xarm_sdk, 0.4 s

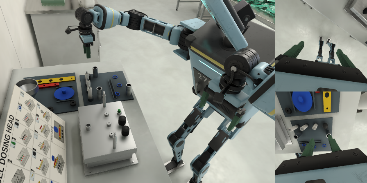R 504 -562 1004, 1 2 -100, -16 -99 -2, 46. L 361 175 1122, -1 0 -100, 0 -100 0, 110. Base. Camera 882 387 1612, -48 -59 -65, -82 57 8
right.set_servo_cartesian([503.7, -561.8, 1003.6, -178.9, -0.6, -9.1])
right.set_gripper_position(357)
left.set_servo_cartesian([361.0, 175.3, 1122.4, -179.9, 0.5, 0.1])
left.set_gripper_position(850)
base.move(0.0, 0.0, 0.0)

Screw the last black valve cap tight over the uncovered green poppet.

right.set_servo_cartesian([502.2, -582.9, 909.4, -179.5, -0.8, 0.7])
left.set_servo_cartesian([361.3, 175.5, 1122.1, -179.9, 0.5, 0.1])
